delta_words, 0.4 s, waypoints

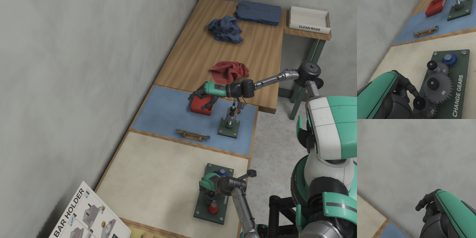R 117 911 1046, -61 79 7, -79 -61 8, 39, tips 15 9 124, 16 84 126, 6 43 74, -10 40 66, -22 40 60. L 175 1069 697, 1 100 0, 53 0 -85, 17, tips 15 -25 124, 15 -70 126, 7 -44 71, -10 -40 64, -22 -40 57. Base. Camera 1142, 3 70 72, 100 -4 0

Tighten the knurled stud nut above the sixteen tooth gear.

R right 0 open 1t500500500m500501499r500500500l500500500 L away 1 ccw 45 open 1t500500500i500500500m500500503r500500502l500500502 B500500500
